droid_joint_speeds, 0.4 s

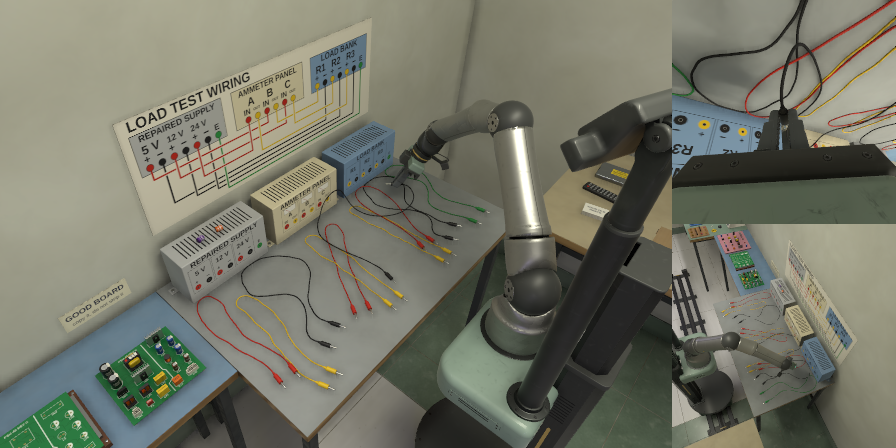R joints 43 44 11 87 31 45 -93, 607 -268 898, 39 31 -87, -61 79 1, 11. Torso joints 492. Base. Camera -112 799 1868, 51 -54 -67, -73 -68 -1

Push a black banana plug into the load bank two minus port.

[-0.52, 0.25, -0.54, -0.31, 0.29, -0.54, 1.19, 1.00, 0.000, 0.000, 0.000, 0.000]
